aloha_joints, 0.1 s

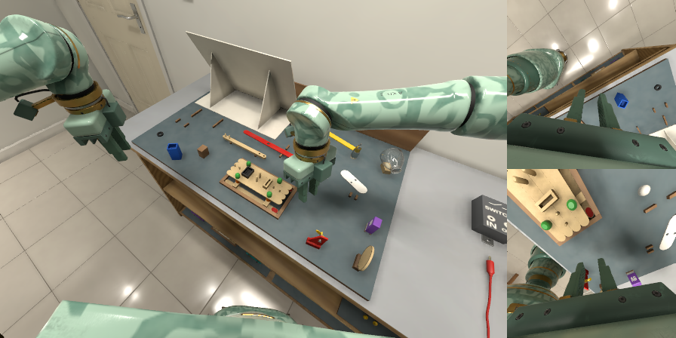R joints 101 24 -105 104 -114 105 5, 403 -104 103, -18 -15 -97, 65 -76 0, 25. L joints 90 68 -76 114 133 -122 13, 427 338 186, 0 0 -100, 96 26 0, 25. Torso joints 333. Base. Camera 143 7 513, 62 6 -78, 9 -100 0
[1.578, 1.190, -1.326, 1.990, 2.317, -2.126, 0.223, 0.22, 1.766, 0.415, -1.841, 1.813, -1.986, 1.826, 0.089, 0.23, 0.333, 0.000, 0.000, 0.000]

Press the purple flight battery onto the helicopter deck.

[1.578, 1.189, -1.326, 1.990, 2.317, -2.126, 0.223, 0.22, 1.803, 0.611, -1.876, 2.004, -2.039, 1.763, 0.012, 0.23, 0.333, 0.000, 0.000, 0.000]
